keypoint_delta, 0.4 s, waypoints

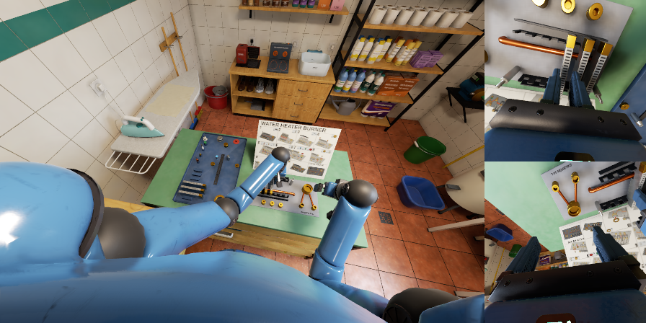R 353 611 269, 16 90 40, -93 0 36, 94. L 160 763 403, 0 100 0, -99 0 17, 20. Base. Camera 1718, 0 82 57, 100 0 0

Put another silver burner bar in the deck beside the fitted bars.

R500500500 L393499502501501482500501513 B500500500
